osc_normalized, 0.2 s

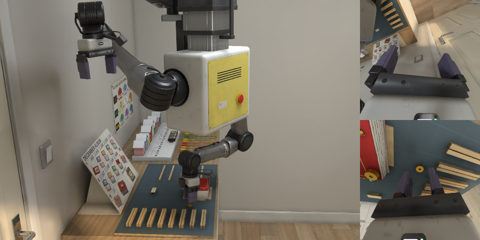R 145 -56 60, 0 0 -100, -87 50 0, 38. L 140 391 671, -3 -1 -100, -1 100 -1, 94. Base. Camera -829 1178 855, 61 -74 -27, -78 -63 -3

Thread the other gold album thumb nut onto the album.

[0.004, 0.005, -0.008, -0.008, -0.004, 0.023, 0.19, 0.000, 0.000, 0.000, 0.000, 0.000, 0.000, -1.00, 0.000, 0.000, 0.000]
